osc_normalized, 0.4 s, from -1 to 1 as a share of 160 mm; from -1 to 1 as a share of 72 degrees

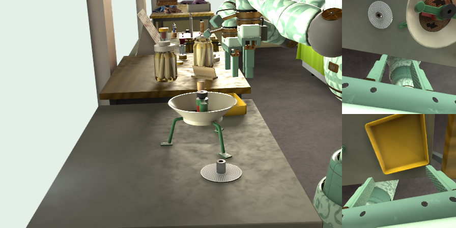R 379 -310 152, 0 0 -100, 0 -100 0, 110. L 423 89 243, 0 1 -100, -14 -99 -1, 50. Base. Camera 697 1125 494, -6 -94 -32, -100 8 -5

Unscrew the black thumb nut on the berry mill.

[0.000, 0.000, 0.000, 0.000, 0.000, 0.000, -1.00, 0.330, -0.275, -0.047, 0.001, -0.002, -0.218, 0.22, 0.000, 0.000, 0.000]
